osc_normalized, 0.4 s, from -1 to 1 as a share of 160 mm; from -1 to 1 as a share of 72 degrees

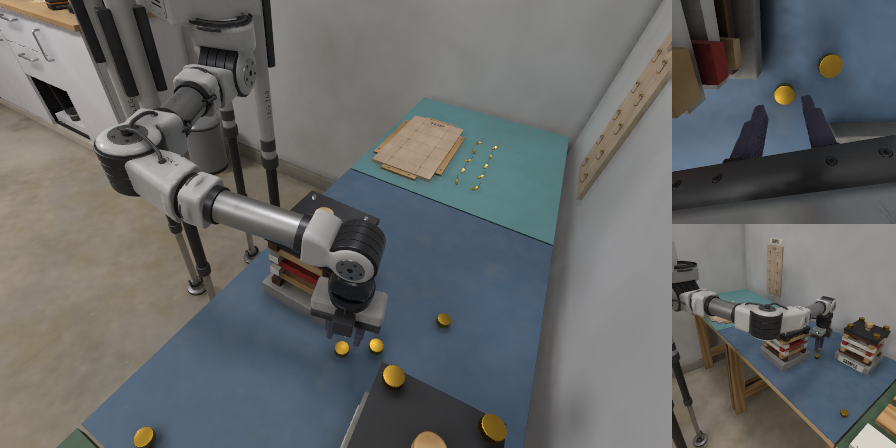R 796 -121 68, -1 0 -100, 83 55 0, 39. Base. Camera 985 -347 613, -52 51 -69, 66 75 6

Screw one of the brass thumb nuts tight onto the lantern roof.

[0.001, 0.000, -0.060, 0.000, 0.000, 0.000, 0.30, 0.000, 0.000, 0.000]
